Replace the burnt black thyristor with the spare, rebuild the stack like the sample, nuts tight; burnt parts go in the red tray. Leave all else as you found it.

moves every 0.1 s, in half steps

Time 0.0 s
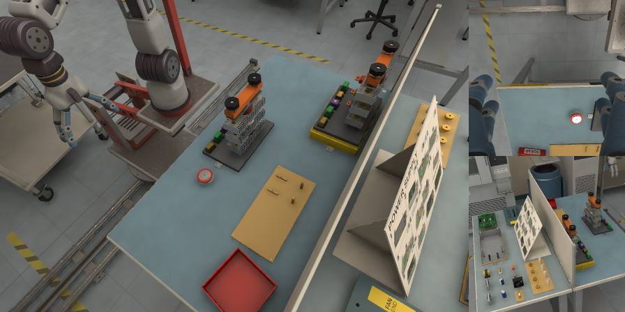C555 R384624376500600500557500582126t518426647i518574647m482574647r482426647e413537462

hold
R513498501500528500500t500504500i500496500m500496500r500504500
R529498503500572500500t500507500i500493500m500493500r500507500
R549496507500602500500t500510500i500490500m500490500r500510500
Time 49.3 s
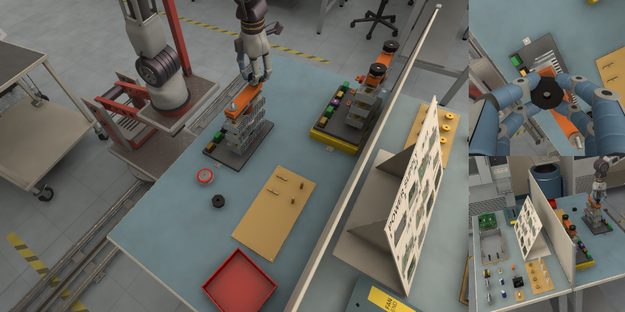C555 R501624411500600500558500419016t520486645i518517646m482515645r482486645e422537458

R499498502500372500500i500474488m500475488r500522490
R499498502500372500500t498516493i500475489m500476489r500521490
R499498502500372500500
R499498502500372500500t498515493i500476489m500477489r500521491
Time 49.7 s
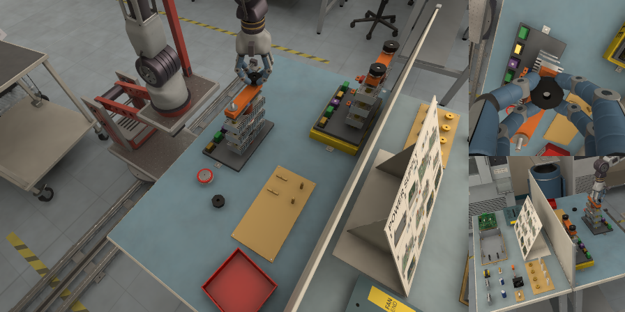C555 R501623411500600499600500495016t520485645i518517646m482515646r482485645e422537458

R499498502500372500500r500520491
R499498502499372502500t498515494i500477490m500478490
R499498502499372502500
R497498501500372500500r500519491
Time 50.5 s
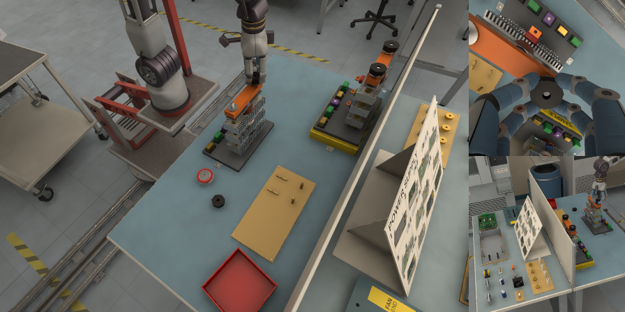C555 R501623411500600500482500598016t520485646i518517646m482515646r482485645e422537457

R498498499500374500500t499500499i500496498m500497498r500502499
R498498499500408500500t499490500i500508500m500510500r500490501
R498498499500456500500t499488501i500511501m500513501r500488501
Rt498488501i500511501m500513501r500487501
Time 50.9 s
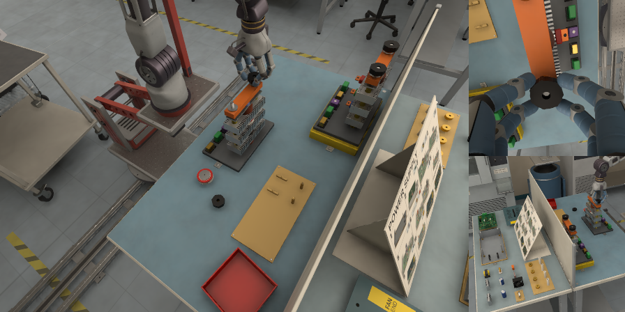C555 R501623411500600500427500569030t520477646i518522646m482521646r482479646e422537458

Rt499494501i500507501m500508501r500491501
R500500500500502500500t499499500i500502500m500502500r500497500
R500500500500536500500
R500500500500584500500i500499500r500501500
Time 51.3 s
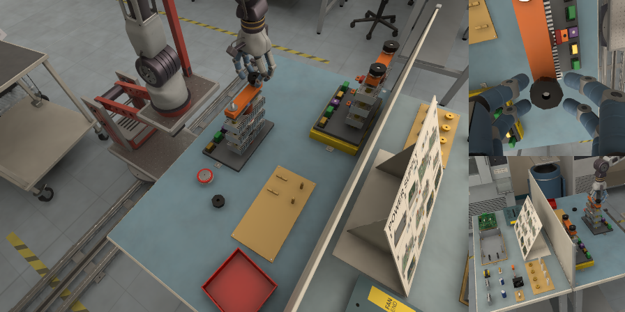C555 R501623411500600500433500574041t518472647i518528647m482528647r482471646e422537458

R500500500500618500500
R500500500500626500500
R500500500500628500500r500501500
R500500500500628500500
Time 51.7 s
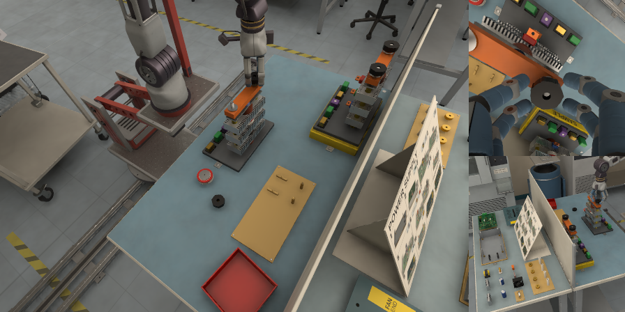C555 R501623411500600500512500599040t518472646i518528647m482528646r482472646e422537458

R500500500502628501500
R500500500502628501500
R500500500500628500500
R500500500500626500500
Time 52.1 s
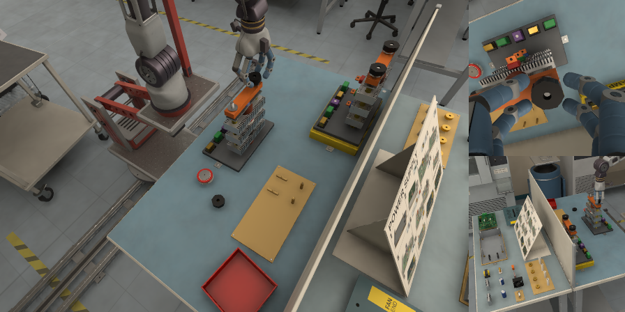C555 R501623411500600500585500552040t518472646i518528647m482528646r482472646e422537458

R500500500500626500500
R500502500502628501500
R500500500502628501500
R500500500500628500500
